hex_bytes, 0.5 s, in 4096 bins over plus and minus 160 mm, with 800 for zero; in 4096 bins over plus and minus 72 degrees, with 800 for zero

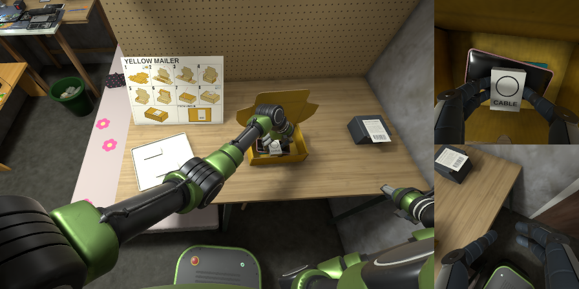R 536 637 180, 41 87 28, 57 0 -82, 30, tips 0 -24 145, 12 22 146, -12 23 146. L 245 790 464, 0 100 0, 100 0 10, 45, tips 0 31 145, 12 -30 146, -12 -30 146. Base. Camera 829, 0 86 52, 100 0 0

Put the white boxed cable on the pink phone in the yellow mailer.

800800800800800800C3E8008008008008008008008008008017FF80780080080093C8008D082480074881780073381C800800800
